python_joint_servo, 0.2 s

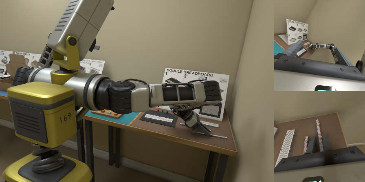R joints 98 61 -128 98 -135 92 132, 435 -518 20, 8 -81 -59, -100 -10 0, 22. L joints 60 46 -9 124 -73 63 25, 366 106 431, 31 -95 -7, -85 -31 42, 110. Torso joints 332. Base. Camera -423 -450 473, 89 34 -30, 37 -93 4
right.servo_j([1.706, 1.072, -2.233, 1.705, -2.357, 1.607, 2.303])
right.gripper.move(0.022)
left.servo_j([1.045, 0.795, -0.149, 2.165, -1.277, 1.108, 0.444])
left.gripper.move(0.110)
torso.move(0.332)
base.move(0.000, 0.000, 0.000)

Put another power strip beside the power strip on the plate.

right.gripper.move(0.000)
